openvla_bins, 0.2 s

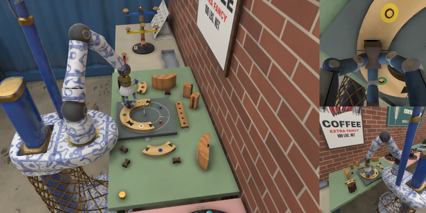R -193 -18 1510, 2 74 67, 43 60 -68, 14, tips 0 -15 146, 14 8 146, -12 7 146. Base. Camera 1068, -2 -74 -67

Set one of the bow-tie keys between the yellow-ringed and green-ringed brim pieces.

127 130 129 140 136 123 0 128 128 128 128 128 128 128 128 128 128 128 128
